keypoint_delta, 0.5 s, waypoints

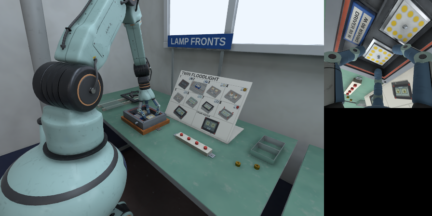R -76 393 786, 12 99 -8, 72 -3 69, 62, tips 0 -36 146, 34 20 146, -35 21 146. Base. Camera 450, 0 41 91, 100 1 0

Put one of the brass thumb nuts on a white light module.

R508475489474501515482504522t500493502i500500500m500499500 B500500500
